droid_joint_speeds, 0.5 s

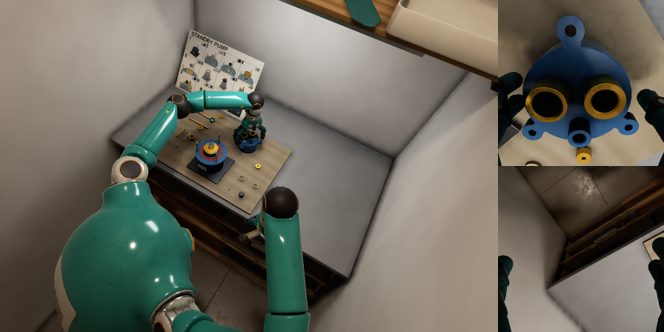R joints -5 140 77 104 -39 104 154, 325 -180 358, 0 0 -100, 0 100 0, 126, tips 0 -75 146, 12 74 147, -12 74 147. L joints 103 68 -75 66 -84 88 6, 621 355 63, 0 0 -100, 96 -26 0, 107, tips 0 63 145, 12 -62 146, -12 -61 146. Torso joints 400. Base. Camera 72 -377 1145, 36 45 -82, 87 -49 11

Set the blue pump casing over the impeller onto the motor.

[0.00, 0.00, 0.00, 0.00, 0.00, 0.00, 0.00, 0.00, 0.000, 0.000, 0.000, 0.000, 0.000, 0.000, 0.000, 0.000, 0.000, -0.02, -0.01, 0.00, 0.00, -0.01, -0.03, 0.00, 0.34, 0.000, -0.028, 0.000, 0.000, 0.024, 0.000, 0.000, 0.027, 0.000, 0.000, 0.000, 0.000, 0.000]
